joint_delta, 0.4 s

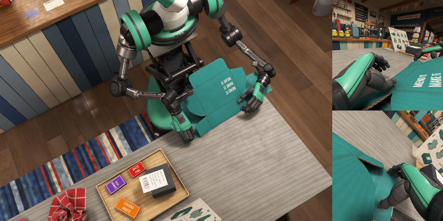R joints 28 37 -21 117 27 -85 31, 510 -207 875, 1 0 -100, 100 3 1, 90, tips 12 -7 124, 21 98 126, 5 99 124, -12 99 122, -28 99 105. L joints 27 16 -2 87 86 -67 -20, 547 95 908, -7 -83 -56, -83 36 -42, 37, tips 22 -26 124, 21 -77 126, 4 -78 125, -12 -78 122, -27 -80 110. Torso joints 230. Base. Camera 1086 -487 2395, -43 15 -89, 49 87 -9

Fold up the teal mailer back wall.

R491498495489495509501498t503502501i500501500m499500501r500500500l500500500 L493491498491499506483533t482533497i500500500r500500500l500500500 T498 B500500500
